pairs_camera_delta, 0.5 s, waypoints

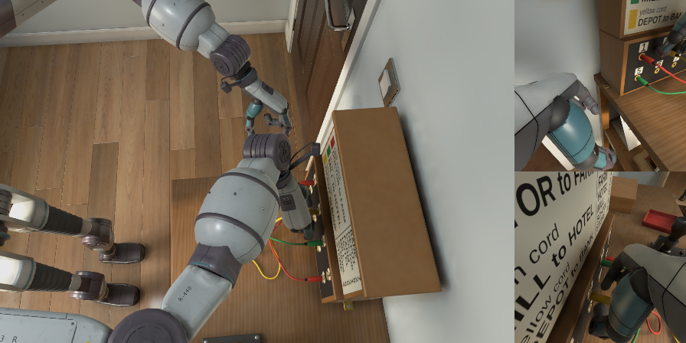R 136 109 991, 39 19 90, 6 97 -23, 14, tips 24 34 133, 26 82 135, 9 54 93. L 31 -110 1125, -6 75 66, -100 -10 1, 47, tips 22 -12 153, 21 -104 154, 9 -54 93. Base. Camera 1078, 2 -37 -93

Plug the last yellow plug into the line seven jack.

R: position x=-42 y=-12 z=-38 rotation rx=-0.4 ry=-4.2 rz=-12.2 grip=+1 thumb thumb_x=+0 thumb_y=+0 thumb_z=+0 index index_x=+0 index_y=+0 index_z=+0 middle middle_x=+0 middle_y=+0 middle_z=+0 | L: position x=+0 y=+0 z=+0 grip=-1 thumb thumb_x=+0 thumb_y=+0 thumb_z=+0 index index_x=+0 index_y=+0 index_z=+0 middle middle_x=+0 middle_y=-1 middle_z=-1
